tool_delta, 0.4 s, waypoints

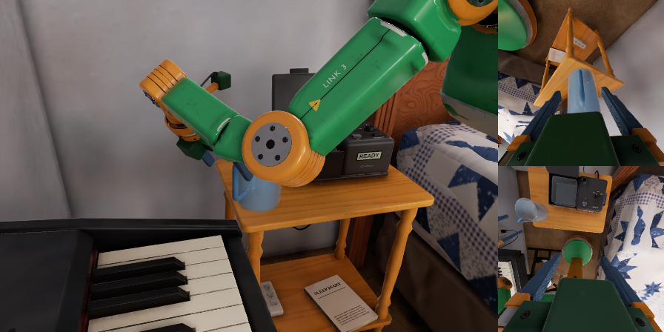R 307 10 668, 0 100 0, 97 0 26, 80. L -33 308 594, 33 79 51, -82 -2 57, 80. Camera 1015, 1 46 89, 100 -2 0

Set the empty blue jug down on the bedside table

R500500500500500500500 L492500471501500500500
